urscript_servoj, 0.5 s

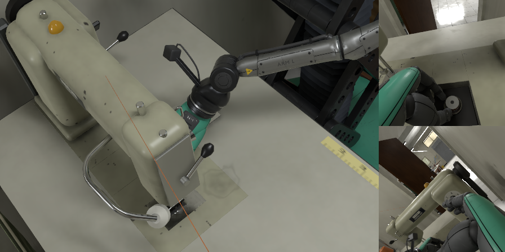R joints -46 14 12 119 132 -34 -31, 311 -194 977, 42 90 -6, 91 -42 3, 96, tips 15 -12 123, 21 106 124, 4 106 125, -13 107 122, -28 104 102. L joints 22 15 -50 72 -4 -40 82, 508 21 761, 11 -40 -91, -96 -28 0, 7, tips 15 -31 124, 15 -63 125, 7 -44 74, -10 -41 66, -21 -39 59. Torso joints 376. Camera 746 559 1645, -28 -50 -82, -77 63 -12
servoj([-0.8062, 0.2491, 0.2084, 2.0787, 2.2966, -0.5949, -0.5363]) # right
rq_move(0) # right
set_thumb([0.015, -0.012, 0.123]) # right
set_index([0.021, 0.106, 0.124]) # right
set_middle([0.004, 0.106, 0.125]) # right
set_ring([-0.013, 0.107, 0.122]) # right
set_little([-0.028, 0.104, 0.102]) # right
servoj([0.3795, 0.2606, -0.8768, 1.2550, -0.0637, -0.6947, 1.4242]) # left
rq_move(236) # left
set_thumb([0.015, -0.031, 0.124]) # left
set_index([0.015, -0.063, 0.125]) # left
set_middle([0.007, -0.044, 0.074]) # left
set_ring([-0.010, -0.041, 0.066]) # left
set_little([-0.021, -0.039, 0.059]) # left
set_torso([0.376])

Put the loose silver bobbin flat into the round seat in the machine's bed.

servoj([-0.8069, 0.2483, 0.2088, 2.0789, 2.2969, -0.5959, -0.5371]) # right
servoj([0.3629, 0.3101, -0.8840, 1.3862, -0.0574, -0.7859, 1.4490]) # left
rq_move(211) # left
set_thumb([0.015, -0.022, 0.124]) # left
set_index([0.015, -0.071, 0.125]) # left
set_middle([0.006, -0.044, 0.074]) # left
